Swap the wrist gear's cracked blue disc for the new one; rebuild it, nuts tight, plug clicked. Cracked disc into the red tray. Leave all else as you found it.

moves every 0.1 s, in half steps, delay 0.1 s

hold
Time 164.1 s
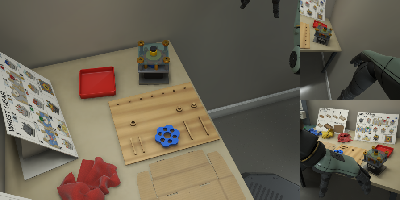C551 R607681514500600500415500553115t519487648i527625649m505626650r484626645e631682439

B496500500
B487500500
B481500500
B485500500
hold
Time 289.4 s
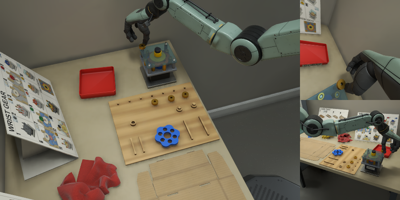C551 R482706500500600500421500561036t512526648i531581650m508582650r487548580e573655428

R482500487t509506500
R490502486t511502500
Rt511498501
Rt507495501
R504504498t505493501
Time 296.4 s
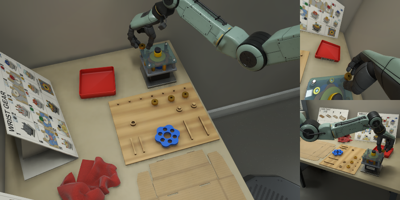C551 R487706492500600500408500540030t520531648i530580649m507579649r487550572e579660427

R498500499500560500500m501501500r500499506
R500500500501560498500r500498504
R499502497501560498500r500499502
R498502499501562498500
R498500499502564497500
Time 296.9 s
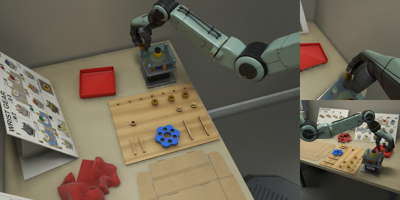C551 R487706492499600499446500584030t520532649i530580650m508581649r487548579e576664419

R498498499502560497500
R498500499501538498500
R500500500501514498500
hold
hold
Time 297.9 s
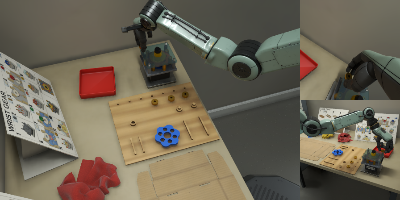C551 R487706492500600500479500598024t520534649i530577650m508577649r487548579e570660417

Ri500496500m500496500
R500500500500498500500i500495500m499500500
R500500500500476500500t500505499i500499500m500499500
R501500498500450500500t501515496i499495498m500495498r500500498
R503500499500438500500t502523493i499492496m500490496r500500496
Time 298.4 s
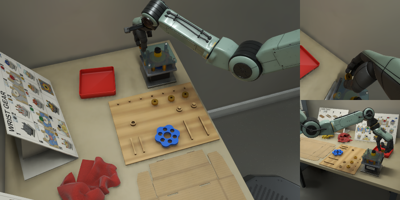C551 R487706492500600500466500594022t519533649i531573650m508575650r487548579e571660417

R502500501499436502500t502526492i498489496m499489495
R501500503499438502500t501524492r500500496
R499500502499438502500i498489496r500500497
R499500502499438502500i498488496m500490496r500500497
R499498502499438502500t499523492r500501497
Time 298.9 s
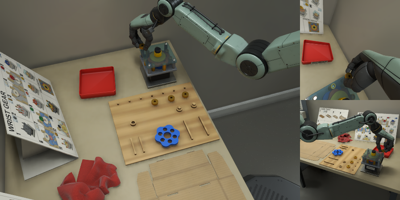C551 R487706491500600500419500559017t521536648i530573649m507573649r487548573e578663422

R499500502500438500500
R499500502500438500500r500501497
R499498502499438502500
R499500502497438501500r500501497
R499500502497446501500
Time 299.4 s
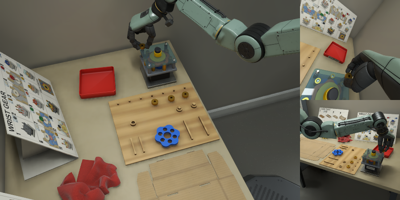C551 R487706491500600501400500504017t521536648i530573649m508573649r487550569e577656432

R499498502499456502500
R499498502500462500500t498523492r500502499
R499500502500474500500
hold
hold
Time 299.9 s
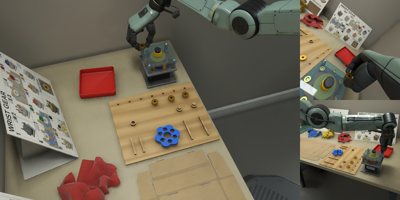C551 R487706491500600500405500470017t521536648i531573649m508573649r487552567e572641442

Rt498521494i499490497m500491497
Rt499510498i499495499m500496499
R499498502500502500500t501500500i499500500m500500499
R499500502500506500500t500499500i499501500m500500499
R499500502500520500500m500501499
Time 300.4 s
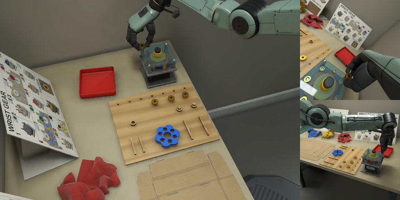C551 R487706492500600500404500471020t521535649i531574650m508574649r487552567e572640442

R499500502500534500500t500500499i500501499m500501500
R500500500500546500500t500499499i500501499m500502500
R501500498500556500500t500498499i500503499m500503500
R499500497500560500500t500497500i500503500
R499502497500560500500t500499500m500502500r500500501
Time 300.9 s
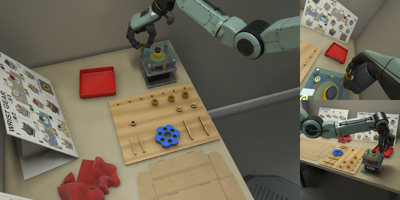C551 R487706492500600500401500512026t521532648i531577649m508577649r487552567e577654434

R500502500501562498500t499500501i500502501m500503501r500498505
R498502499501562498500r500498506
R498500499503560499500r500499506
R499500497503560499500i500501500r500499506
R499502497501560498500r500499506
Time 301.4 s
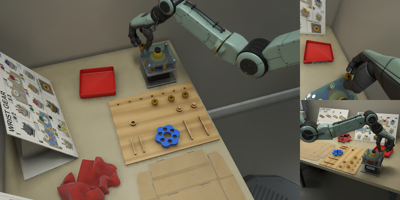C551 R487706492500600500424500565029t520531649i531580650m508580650r487550574e578663423

R500502500501560498500r500498505
R499500502501562498500
R498500499501564498500
R499500497501552498500
R498500499501526498500
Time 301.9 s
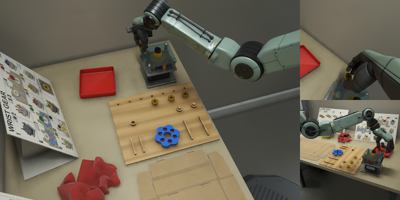C551 R487706492499600500472500596030t520531649i531581650m508580650r487548580e572661417

hold
hold
hold
Rt500504500i500497500m500497500
Rt500506500i500495500m500495500
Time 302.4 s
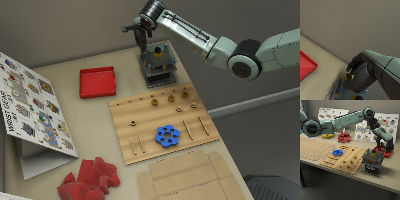C551 R487706492500600500479500598030t520531649i531581650m508580650r487548580e570660417

Rm500495500
Rt499500500i500495500m500495500
Ri500495500m500499500
Ri500495500
R500500500500488500500i500495500m500501500
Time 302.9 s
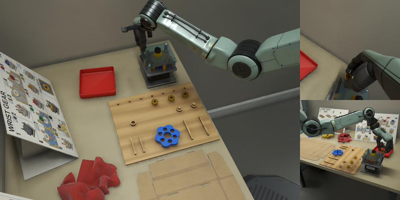C551 R487706492500600500479500598022t520533649i531573650m508575650r487548580e570659417

R501500498500462500500t500507498i500498499m500497499
R503500499500442500500t501517495i499494497m500492497r500501497
R503500499500436500500t502525492i498490496m499488495r500500496
R502500501500436500500t502526492i498488496m499488495
R502500501499436502500t501525492m499488495r500500497
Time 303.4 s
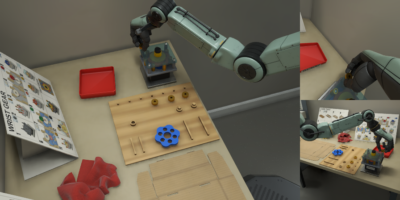C551 R487706491500600501439500579018t521536648i531572650m508574650r487549576e575663418

R501500503499434502500r500500497
R502500504499434502500t500524492r500500497
R502500504497436501500r500501497
R500500504498434499500t499524492r500501497
R500500504500434500500
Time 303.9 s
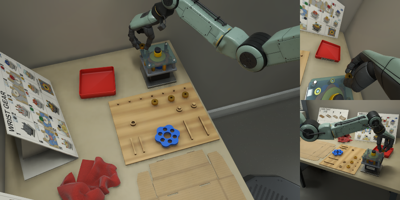C551 R487706491501600500404501529017t522536648i531571649m508574649r487549572e579660427

R500500504499438502500r500501497
R500498504499442502500
R500496504499450502500
R500492504499460502500t498525492r500502498
R500490504500478500500
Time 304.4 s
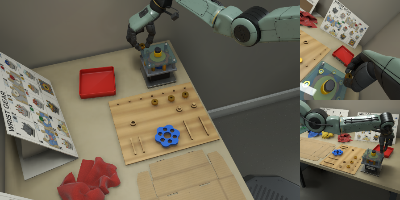C551 R487706491500600500403500476017t521536648i531571649m508574650r487550568e574646439

R498492503500492500500
hold
hold
R499488502
R498476499
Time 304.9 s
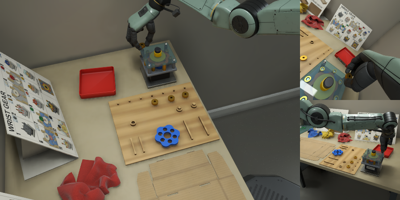C551 R487705491500600500405500469017t520537648i531571649m508575650r487552567e572640442

R497466482500502500500t501523492m500486493
R498462461
R497470440500504500500
R497488421498506499500
R496500408498506499500
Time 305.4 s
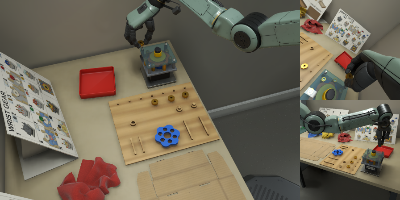C551 R486696482499600501404500472016t518537648i531570649m509576650r487552567e574649436

R493502401498506499500
R494502400498506499500
R495500398498506499500
R495502398498508499500
R494504400500508500500
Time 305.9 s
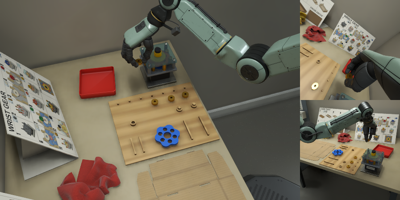C551 R485696454499600500402500478016t518537648i531570649m509576650r487552567e578665419

R495518410500506500500t503523492m499485494
R497544432498504499500
R498566461498504499500
R498576485498504499500
R499580497500504500500
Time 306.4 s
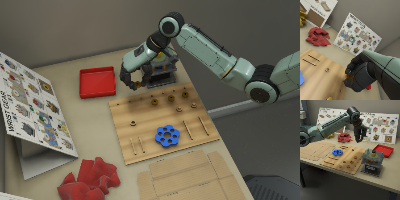C551 R484707436500600500401500484016t519537648i531570649m508576650r487552567e583674405

R502582501500504500500
R502580501499504502500
R500580500501504503500
R500572500
R500552500
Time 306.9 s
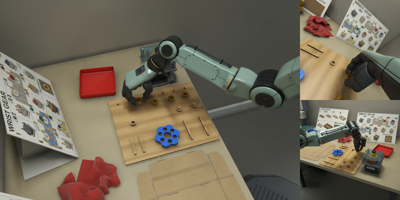C551 R484730436500600499401500487016t519537648i531570649m508576650r487552567e587677402

R502530501
R502512501
hold
hold
Rt502513497i498495498m499491497
